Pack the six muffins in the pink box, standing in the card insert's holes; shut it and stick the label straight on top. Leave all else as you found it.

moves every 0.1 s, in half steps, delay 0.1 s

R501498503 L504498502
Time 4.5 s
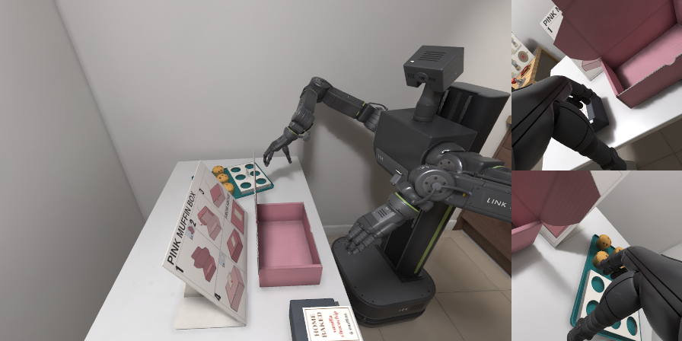C532 R519622456500600500401500485081t513490603i518589604m503590605r489590602l476588586e571569530 L565619349500600500599500515081t513510603i518411604m503410605r489410602l476412586e658585324

E490508
E465526
E431551
E403572
E391581
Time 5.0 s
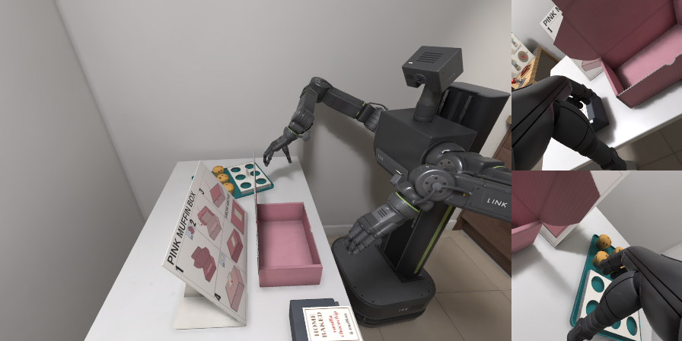C532 R519622456500600500401500485081t513490603i518589604m503590605r489590602l476588586e571569530 L565618349500600500599500515081t513510603i518411604m503410605r489410602l476412586e658585324

E402573
E432551
hold
R502500502
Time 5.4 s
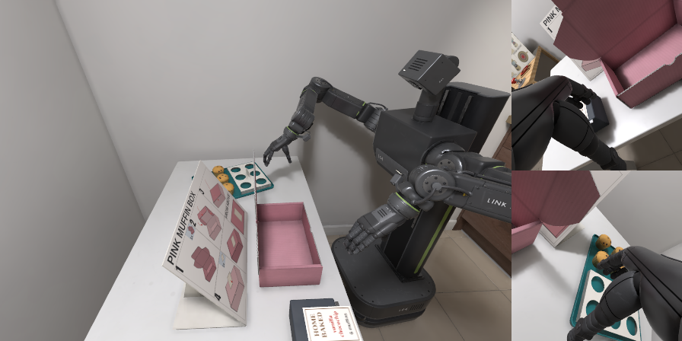C532 R519622456500600500401500485081t513490603i518589604m503590605r489590602l476588586e571569530 L565618349500600500599500515081t513510603i518411604m503410605r489410602l476412586e658585324

hold
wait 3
R502498502
R502494502 L502496502
R502488502e500490498 L502488502e498484500
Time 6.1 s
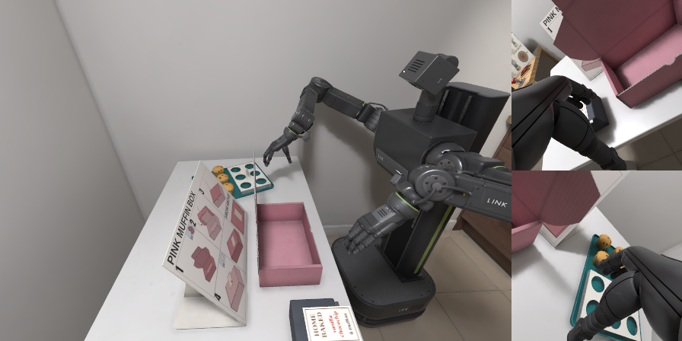C532 R519622456500600500401500485081t513490603i518589604m503590605r489590602l476588586e571569530 L565618349500600500599500515081t513510603i518411604m503410605r489410602l476412586e658585324

R502476502e500478498 L502476502e498474500
R502464502e498466498 L502462502e498462500
R502454502e498456498 L502452502e500452500
R502442502e500448500 L502442502e500440502
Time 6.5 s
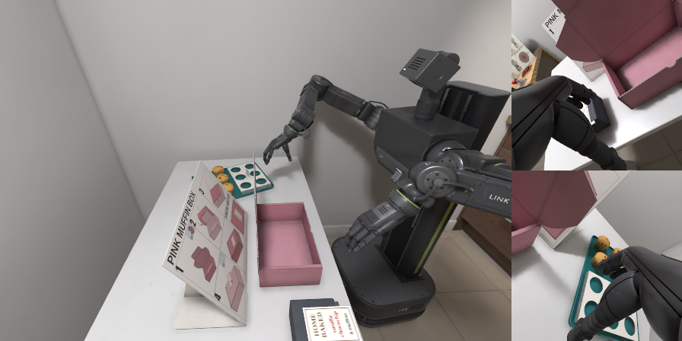C532 R519618456500600500401500485081t513490603i518589604m503590605r489590602l476588586e571565530 L565615349500600500599500515081t513510603i518411604m503410605r489410602l476412586e658580324

R502436502e500444500 L502436502e500434502
R502432502e502440500 L502432502e500432502
R502436502e500442500 L502436502e500436502
R500440502e500444498 L502440502e500440500
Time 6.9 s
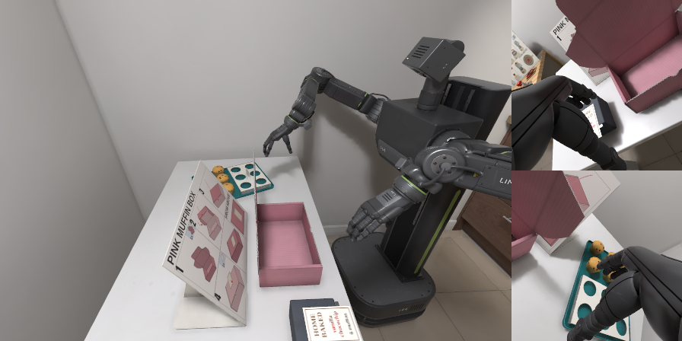C532 R519608456500600500401500485081t513490603i518589604m503590605r489590602l476588586e571555530 L565604349500600500599500515081t513510603i518411604m503410605r489410602l476412586e658569324

R500446502e498448498 L502446502e500444500
R500446502e498448500 L502446502e500444500
R502444504e500446500 L504444502e500442500
R502444504e500446500 L504444502e500442500
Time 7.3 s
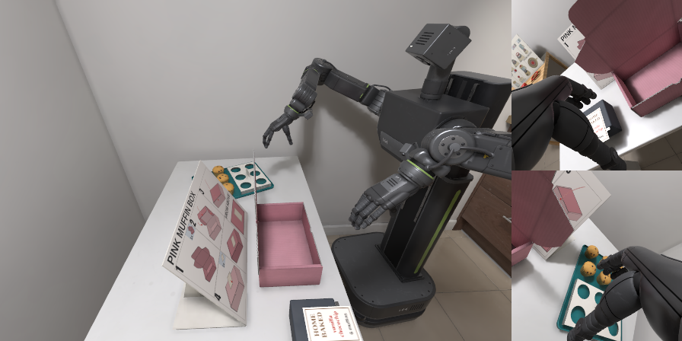C532 R519599456500600500401500485081t513490603i518589604m503590605r489590602l476588586e571546530 L565595349500600500599500515081t513510603i518411604m503410605r489410602l476412586e658561324

R502444504e500446500 L504442502e500442500
R502446502e498446498 L502444502e498442500
R502444502e498444498 L502442502e498440500
R502442502e498442498 L502440502e498438500
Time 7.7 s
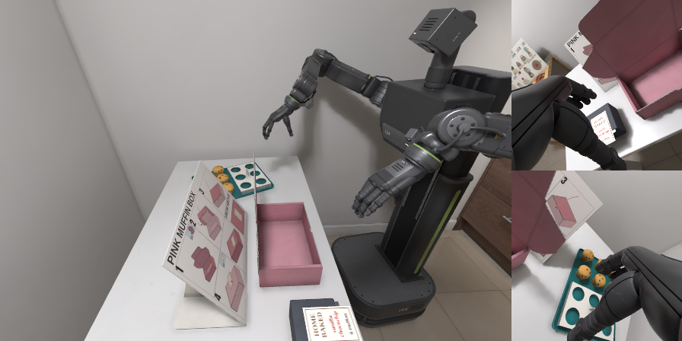C532 R519590456500600500401500485081t513490603i518589604m503590605r489590602l476588586e571537530 L565586349500600500599500515081t513510603i518411604m503410605r489410602l476412586e658551324

R502440502e500442498 L502440502e500438500
R502440502e500444498 L502440502e500438502
R502444502e500448498 L502444502e500442500
R502446502e500448498 L504444502e500444500
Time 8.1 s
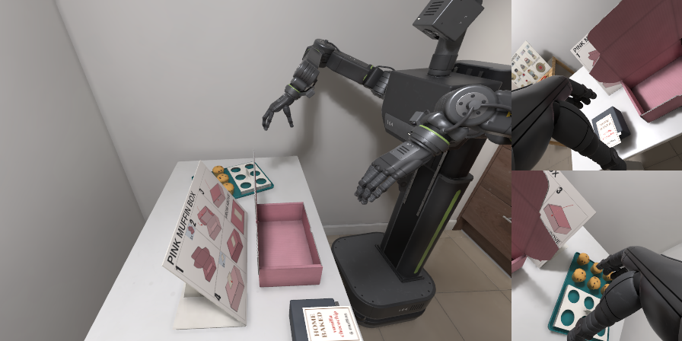C532 R519581456500600500401500485081t513490603i518589604m503590605r489590602l476588586e571528530 L565577349500600500599500515081t513510603i518411604m503410605r489410602l476412586e658542324

R502448502e498448500 L504446502e500446500
R502446502e498446500 L504444502e500444500
R502442504e498444500 L502442502e498440500
R502438504e500442500 L502440502e498436500
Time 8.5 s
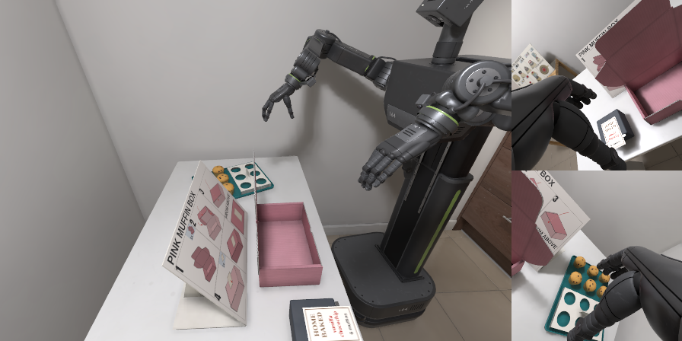C532 R519572456500600500401500485081t513490603i518589604m503590605r489590602l476588586e571519530 L565568349500600500599500515081t513510603i518411604m503410605r489410602l476412586e658533324

R502440504e500442498 L502440504e498438500
R502444502e500444498 L502444504e500442500
R502452502e498450498 L504452504e500448500
R502462502e496456498 L504462502e500458498
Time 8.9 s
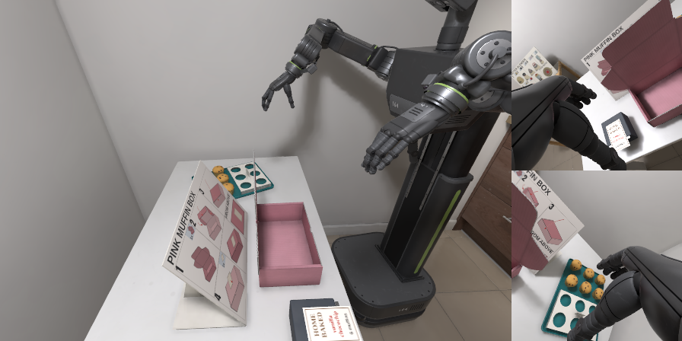C532 R519563456500600500401500485081t513490603i518589604m503590605r489590602l476588586e571509530 L565559349500600500599500515081t513510603i518411604m503410605r489410602l476412586e658524324

R502474502e496470498 L504472502
L502484502
hold
hold
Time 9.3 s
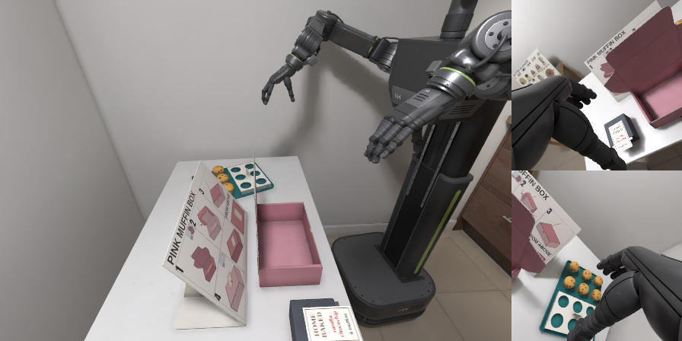C532 R519559456500600500401500485081t513490603i518589604m503590605r489590602l476588586e570506530 L565555349500600500599500515081t513510603i518411604m503410605r489410602l476412586e658520324

hold
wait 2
Ri501500500r500491501l500498501
Rm501500500r500464495l502480506
Ri502500500m502500500r502447473l505455497
